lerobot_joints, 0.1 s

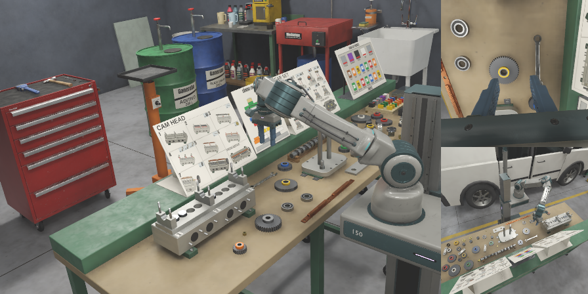R joints 57 57 -74 89 56 78 44, -24 -551 216, 0 0 -100, -2 -100 0, 42. Torso joints 568. Base. Camera 1243 460 906, -65 -65 -40, -68 73 -9
{"j1.pos": 57.0, "j2.pos": 57.4, "j3.pos": -74.1, "j4.pos": 88.5, "j5.pos": 56.0, "j6.pos": 77.8, "j7.pos": 43.9, "grip.pos": 38, "t1.pos": 568.1, "forward.pos": 0.0, "left.pos": 0.0, "turn_left.pos": 0.0}

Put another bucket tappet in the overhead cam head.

{"j1.pos": 57.0, "j2.pos": 57.4, "j3.pos": -74.1, "j4.pos": 88.5, "j5.pos": 56.0, "j6.pos": 77.8, "j7.pos": 43.9, "grip.pos": 38, "t1.pos": 568.1, "forward.pos": -60.1, "left.pos": 0.0, "turn_left.pos": 0.0}
